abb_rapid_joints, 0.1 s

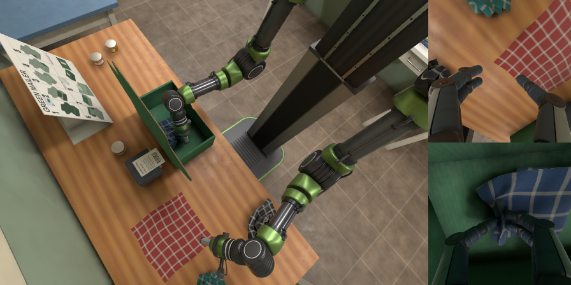R joints 8 2 86 38 -89 79, 489 -211 19, 9 -4 -100, 0 -100 4, 11, tips 0 -13 140, 12 15 143, -12 16 143. L joints 9 17 82 36 -75 117, 631 247 122, 9 0 -100, 64 -77 6, 59, tips 0 39 146, 12 -37 147, -12 -37 147. Torso joints 708. Base. Camera 646 90 934, -28 -19 -94, -79 60 12
T_ROB_R: MoveAbsJ [7.8,1.8,85.8,38.3,-88.9,79.1], vmax, fine, tool0;
T_ROB_R: g_MoveTo 11.4;
T_ROB_R: Set_thumb [0.0,-13.0,140.5];
T_ROB_R: Set_index [11.5,15.0,143.4];
T_ROB_R: Set_middle [-11.5,16.0,143.4];
T_ROB_L: MoveAbsJ [9.4,17.1,82.3,35.9,-74.5,116.8], vmax, fine, tool0;
T_ROB_L: g_MoveTo 59.0;
T_ROB_L: Set_thumb [0.0,38.8,145.9];
T_ROB_L: Set_index [11.5,-37.2,147.0];
T_ROB_L: Set_middle [-11.5,-37.5,146.8];
Set_torso [708.2];
Set_base [0.0,0.0,0.0];

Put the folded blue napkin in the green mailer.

T_ROB_R: MoveAbsJ [8.1,1.8,86.0,38.4,-89.1,78.9], vmax, fine, tool0;
T_ROB_R: g_MoveTo 0.0;
T_ROB_R: Set_thumb [0.0,2.7,134.4];
T_ROB_R: Set_index [11.5,-0.1,138.9];
T_ROB_R: Set_middle [-11.5,1.5,139.1];
T_ROB_L: MoveAbsJ [9.4,17.1,82.4,35.9,-74.6,116.8], vmax, fine, tool0;
T_ROB_L: g_MoveTo 59.6;
T_ROB_L: Set_thumb [0.0,39.1,145.9];
T_ROB_L: Set_index [11.5,-37.5,147.1];
T_ROB_L: Set_middle [-11.5,-37.9,146.9];
Set_base [0.1,-0.3,0.0];
